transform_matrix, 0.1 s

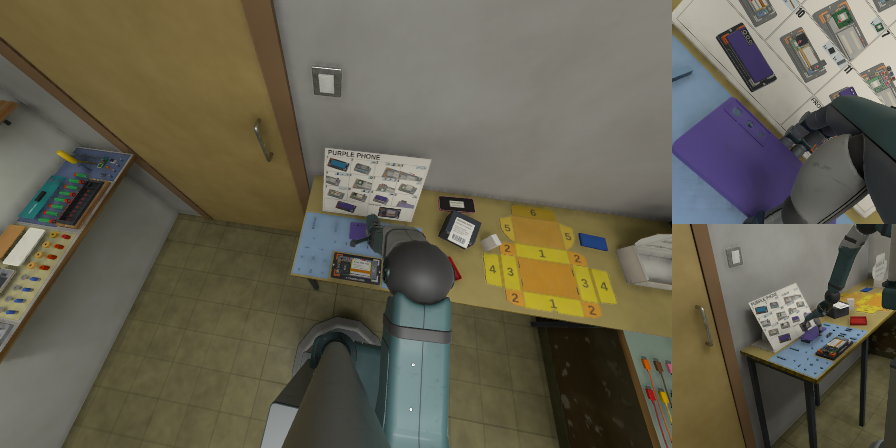R 2 601 46, 2 1 -100, -10 99 1, 71, tips 15 2 125, 21 88 125, 4 88 126. Base. Head 100 66. Camera -71 232 908, -7 40 -91, 98 18 0
matrix: -0.994 -0.104 0.023 0.002 -0.104 0.995 0.010 0.601 -0.024 0.008 -1.000 0.046; gripper: 0.071; thumb: 0.015 0.002 0.125; index: 0.021 0.088 0.125; middle: 0.004 0.088 0.126
base: 0.000 0.000 0.000
head: 1.752 1.151

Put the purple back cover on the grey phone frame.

matrix: -0.994 -0.103 0.021 0.003 -0.103 0.995 0.005 0.574 -0.021 0.003 -1.000 0.055; gripper: 0.056; thumb: 0.016 0.022 0.124; index: 0.020 0.074 0.125; middle: 0.004 0.081 0.125
head: 1.749 1.150
